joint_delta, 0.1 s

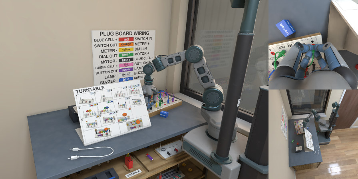R joints 29 -67 22 99 1 59 -5, 522 158 70, 1 0 -100, 75 66 1, 5, tips 0 -11 156, 11 0 157, 0 13 157, -13 0 156. Torso joints 555. Base. Camera -468 866 610, 81 -49 -33, -51 -86 2

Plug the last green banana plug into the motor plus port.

R501500507504500492500495t500530477i457500462m500457463r542500463 B500500500
